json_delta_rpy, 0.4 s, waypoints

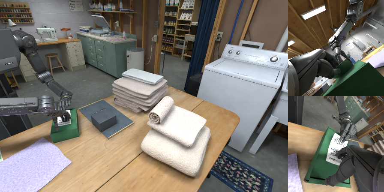R 494 -11 86, 6 -12 -99, -42 90 -13, 70, tips 13 -2 104, 17 81 105, 4 80 105, -10 82 102, -23 81 89. L 427 75 94, 62 -61 -50, -35 35 -87, 0, tips 12 -36 103, 20 -44 104, 5 -44 105, -9 -36 47, -18 -35 43. Base. Camera 1141 -419 654, -29 81 -51, 93 36 3

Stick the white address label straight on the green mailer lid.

{"right": {"position": {"x": -5.6, "y": 5.2, "z": 10.7}, "rotation": {"roll": -0.4, "pitch": 0.0, "yaw": 0.0}, "grip": 0.88, "thumb": {"thumb_x": -0.1, "thumb_y": 0.0, "thumb_z": 0.0}, "index": {"index_x": 0.3, "index_y": 0.0, "index_z": 1.0}, "middle": {"middle_x": 0.3, "middle_y": 0.8, "middle_z": 0.5}, "ring": {"ring_x": 0.0, "ring_y": -0.2, "ring_z": 0.0}, "little": {"little_x": -0.1, "little_y": -0.2, "little_z": 0.1}}, "left": {"position": {"x": 0.8, "y": -0.1, "z": -1.4}, "thumb": {"thumb_x": -0.3, "thumb_y": -9.4, "thumb_z": -3.8}, "index": {"index_x": -1.2, "index_y": 4.7, "index_z": -1.9}, "middle": {"middle_x": -1.0, "middle_y": 6.8, "middle_z": -3.9}, "ring": {"ring_x": 0.3, "ring_y": 0.1, "ring_z": 0.0}, "little": {"little_x": 0.3, "little_y": 0.0, "little_z": 0.0}}, "base": {"forward": -0.1, "left": -0.1, "turn_left": 0.0}}
